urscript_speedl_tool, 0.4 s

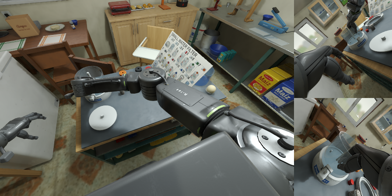R -326 482 420, -8 97 23, -37 -24 90, 0, tips 13 31 105, 18 44 106, 3 42 104, -10 43 102, -23 52 91. L -469 457 177, 2 95 31, -4 31 -95, 72, tips 13 4 105, 20 -79 106, 5 -83 105, -9 -34 55, -18 -32 51. Base. Head -22 54. Camera 616, 0 81 59, 100 0 0

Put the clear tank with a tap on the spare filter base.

speedl(in_tool([0.000, 0.000, 0.001, 0.00, 0.00, 0.00]), a=5) # right
rq_move(228) # right
set_thumb([0.000, -0.020, 0.001]) # right
set_index([0.000, 0.025, 0.001]) # right
set_middle([0.000, 0.018, 0.001]) # right
set_ring([0.000, 0.018, 0.000]) # right
set_little([0.000, 0.016, 0.000]) # right
speedl(in_tool([0.000, 0.000, 0.000, 0.00, 0.00, 0.00]), a=5) # left
rq_move(92) # left
set_thumb([0.000, -0.018, 0.000]) # left
set_index([0.000, 0.010, 0.000]) # left
set_middle([0.000, 0.015, 0.000]) # left
set_ring([0.000, 0.000, 0.000]) # left
set_little([0.000, 0.000, 0.000]) # left
set_base([0.000, 0.000, 0.000])
set_head([0.00, 0.00])
